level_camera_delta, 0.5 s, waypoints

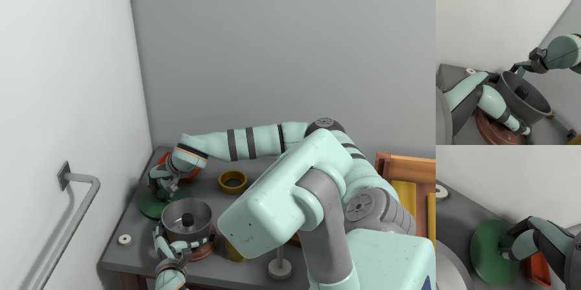R -186 1049 1141, 0 100 1, -80 0 60, 15, tips 13 26 104, 18 54 105, 4 53 104. L -126 1024 1000, 56 17 81, 82 0 -57, 81, tips 13 13 101, 19 -97 99, 5 -95 102. Base. Camera 1072, -3 62 79, 100 5 0

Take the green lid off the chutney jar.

R501503500500500500511t500493500i500507500m500507500 L501502500500501500499t497492502i499507503m499505501 B500500500
